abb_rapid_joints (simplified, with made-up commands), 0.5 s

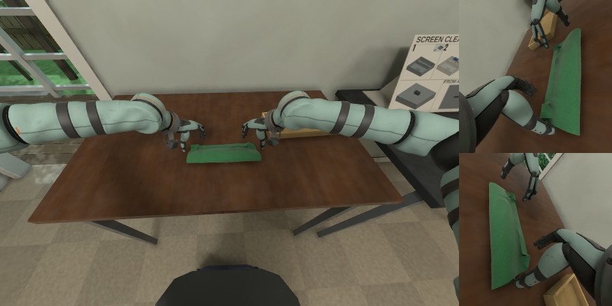R joints 87 61 -73 105 86 -57 43, 570 -98 49, 0 0 -100, 73 68 0, 71, tips 13 -3 105, 17 80 107, 4 81 105. L joints 95 64 -84 107 86 -50 45, 567 109 49, 0 0 -100, -75 66 0, 72, tips 12 2 104, 17 -81 105, 3 -82 105. Torso joints 152. Base. Head -2 38. Camera 208 -2 454, 61 -2 -79, -3 -100 1
T_ROB_R: MoveAbsJ [87.3,60.9,-72.9,105.3,86.1,-57.4,42.9], v10, fine, tool0;
T_ROB_R: g_MoveTo 71.4;
T_ROB_R: Set_thumb [12.5,-3.2,104.7];
T_ROB_R: Set_index [17.4,80.2,106.8];
T_ROB_R: Set_middle [3.7,81.3,105.4];
T_ROB_L: MoveAbsJ [95.3,64.0,-84.3,107.0,85.5,-49.7,44.8], v10, fine, tool0;
T_ROB_L: g_MoveTo 71.6;
T_ROB_L: Set_thumb [12.2,2.5,104.2];
T_ROB_L: Set_index [17.3,-81.4,105.4];
T_ROB_L: Set_middle [3.3,-81.9,105.0];
Set_torso [152.2];
Set_base [0.0,0.0,0.0];
Set_head [-1.7,38.1];

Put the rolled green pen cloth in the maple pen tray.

T_ROB_R: MoveAbsJ [89.3,59.8,-75.5,114.3,74.4,-73.3,83.6], v80, fine, tool0;
T_ROB_R: g_MoveTo 71.7;
T_ROB_R: Set_thumb [12.6,-3.8,104.3];
T_ROB_R: Set_index [18.0,83.6,105.4];
T_ROB_R: Set_middle [3.7,81.4,105.4];
T_ROB_L: MoveAbsJ [96.9,62.6,-85.7,115.7,72.6,-67.0,86.9], v80, fine, tool0;
T_ROB_L: g_MoveTo 71.3;
T_ROB_L: Set_thumb [12.3,2.7,104.2];
T_ROB_L: Set_index [17.2,-81.5,105.4];
T_ROB_L: Set_middle [3.3,-82.0,105.0];
Set_base [0.0,0.1,0.0];
Set_head [-1.8,38.1];
